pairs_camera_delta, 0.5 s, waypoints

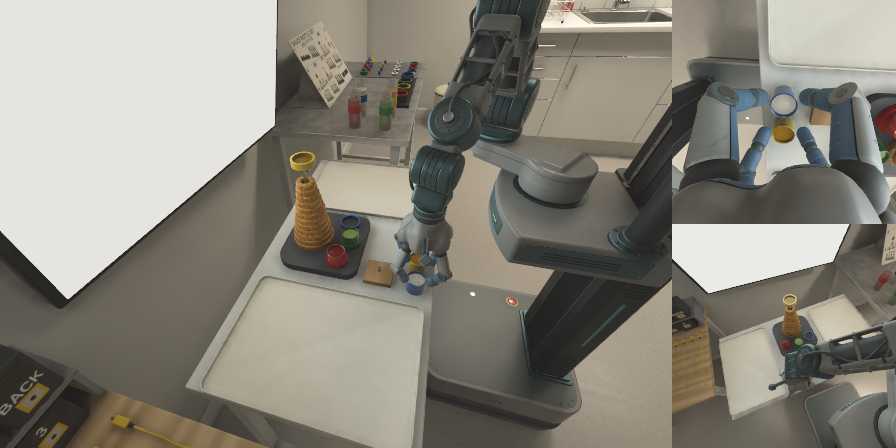R 188 100 697, 6 74 67, -52 -55 65, 62, tips 0 -40 158, 40 0 158, 0 40 157, -41 0 158. Base. Camera 632, -6 -74 -67

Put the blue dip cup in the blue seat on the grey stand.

position x=+2 y=+32 z=+30 grip=-1 index index_x=+0 index_y=+0 index_z=+0 middle middle_x=+0 middle_y=-1 middle_z=+0 ring ring_x=+0 ring_y=+0 ring_z=+0 | base forward=+0 left=+0 turn_left=+0.0
